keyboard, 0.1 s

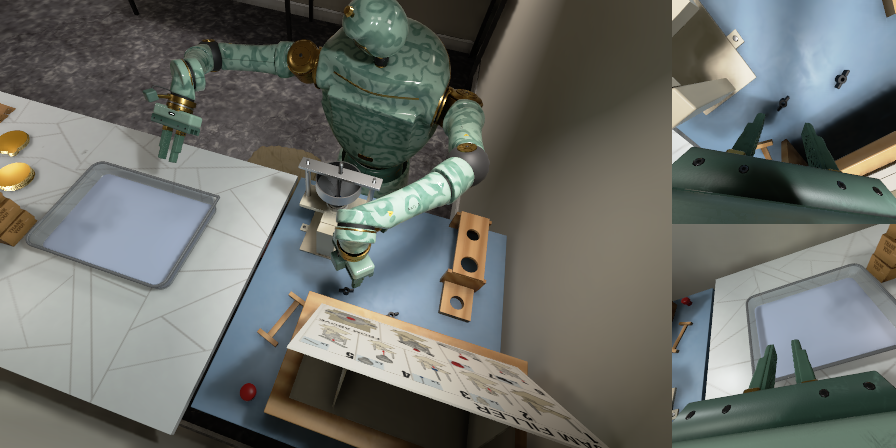R -404 683 612, -29 65 -71, -92 1 38, 22. L 72 747 323, 4 100 -1, 42 -2 -91, 52. Base. Camera 875, 4 85 52, 100 -5 0

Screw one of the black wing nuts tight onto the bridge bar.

L> f6 s1 q10
